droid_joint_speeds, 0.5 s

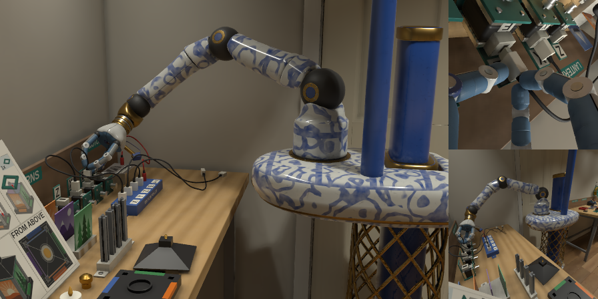R joints 33 67 30 74 41 49 -140, 685 39 103, 32 77 -55, -17 61 77, 10, tips 0 -25 146, 7 1 143, -8 1 144. Torso joints 583. Base. Camera 66 1374 510, 17 -95 -25, -98 -18 0

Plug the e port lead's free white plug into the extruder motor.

[-0.01, 0.03, 0.00, -0.03, 0.00, -0.01, 0.00, 0.94, 0.000, 0.000, 0.000, 0.000, 0.000, 0.000, 0.000, 0.000, 0.000, 0.000, 0.000, 0.000, 0.000]
